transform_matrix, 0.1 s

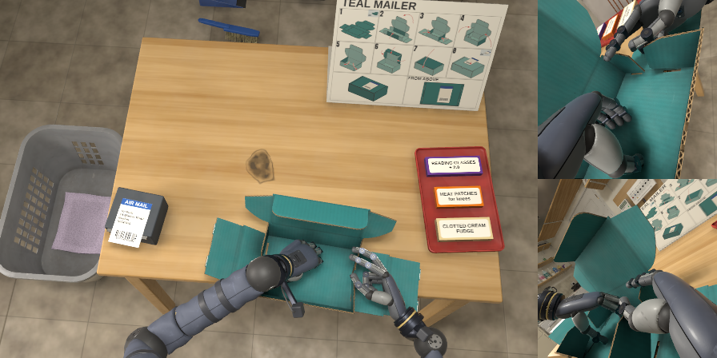R 401 -155 810, 14 98 -10, 97 -12 19, 38, tips 27 62 114, 24 105 125, 8 125 120, -10 41 66, -22 39 59. L 437 -44 758, 4 1 -100, -61 79 -1, 52, tips 14 -12 124, 21 -79 126, 4 -81 125, -12 -82 121, -28 -84 109. Base. Camera 95 11 2124, 39 3 -92, 5 -100 -1
right matrix: -0.170 0.975 0.144 0.401 0.125 -0.123 0.984 -0.155 0.977 0.185 -0.101 0.810; gripper: 0.038; thumb: 0.027 0.062 0.114; index: 0.024 0.105 0.125; middle: 0.008 0.125 0.120; ring: -0.010 0.041 0.066; little: -0.022 0.039 0.059
left matrix: -0.788 -0.615 0.035 0.437 -0.615 0.789 0.012 -0.044 -0.035 -0.012 -0.999 0.758; gripper: 0.052; thumb: 0.014 -0.012 0.124; index: 0.021 -0.079 0.126; middle: 0.004 -0.081 0.125; ring: -0.012 -0.082 0.121; little: -0.028 -0.084 0.109
base: 0.000 0.000 0.000

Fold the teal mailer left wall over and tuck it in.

right matrix: -0.131 0.981 0.141 0.403 0.120 -0.125 0.985 -0.156 0.984 0.146 -0.102 0.807; gripper: 0.039; middle: 0.001 0.126 0.120; little: -0.021 0.039 0.059
left matrix: -0.788 -0.615 0.037 0.438 -0.615 0.788 0.006 -0.042 -0.032 -0.018 -0.999 0.746; gripper: 0.053; thumb: 0.015 -0.013 0.124; index: 0.021 -0.081 0.126
